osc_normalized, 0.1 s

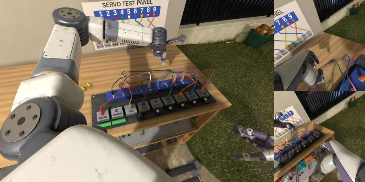R 427 -143 106, -21 82 -53, 98 15 -15, 96, tips 15 -12 123, 21 106 124, 4 106 125, -13 107 122, -28 104 102. L 654 296 110, 15 -19 -97, -81 -58 -1, 10, tips 17 -29 106, 17 -65 108, 6 -43 74, -10 -40 66, -21 -40 59. Base. Head 40 50. Camera 110 48 524, 49 41 -77, 64 -77 0

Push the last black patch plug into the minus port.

[0.000, 0.000, 0.000, 0.000, 0.000, 0.000, -1.00, 0.000, 0.000, 0.000, 0.000, 0.000, 0.000, 0.000, 0.000, 0.000, 0.000, 0.000, 0.000, 0.000, 0.000, 0.000, 0.002, -0.001, -0.012, -0.007, 0.003, 0.001, 0.79, 0.000, 0.000, 0.000, 0.000, 0.000, 0.000, 0.000, 0.000, 0.000, 0.000, 0.000, 0.000, 0.000, 0.000, 0.000, 0.000, 0.000, 0.000, 0.000, 0.000]
